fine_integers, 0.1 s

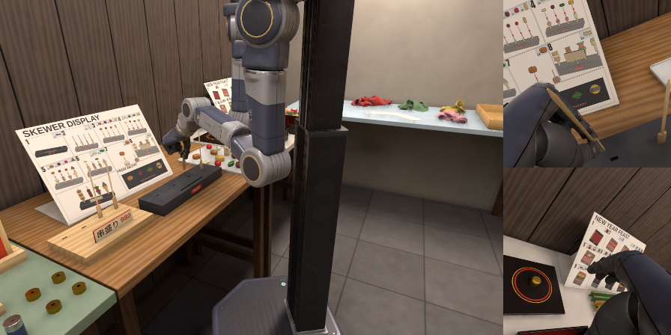R 41 -560 253, 15 -31 -94, 40 -85 34, 96, tips 15 -12 123, 21 106 124, 4 106 125, -13 107 122, -28 104 102. L 307 -159 126, -12 -30 -95, -86 51 -5, 0, tips 14 -37 124, 17 -50 125, 7 -45 63, -10 -43 56, -22 -42 51. Base. Camera 200 857 497, -12 -91 -39, -99 13 -1
4050,-56045,25282,27326,6046,1092,9600,1498,-1205,12306,2110,10566,12423,396,10634,12532,-1253,10669,12162,-2814,10436,10222,30721,-15870,12582,14108,-25052,2976,0,1444,-3709,12446,1675,-5047,12521,651,-4509,6262,-1014,-4319,5585,-2190,-4151,5056,0,0,0

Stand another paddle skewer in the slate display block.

4055,-56046,25284,27320,6047,1086,9600,1492,-1200,12307,2112,10562,12425,393,10631,12533,-1256,10666,12164,-2816,10434,10224,30195,-16830,11333,14106,-25035,3018,0,1726,-5075,12043,1809,-4344,12223,653,-4512,6254,-1026,-4345,5568,-2152,-4152,5054,-14,6,1
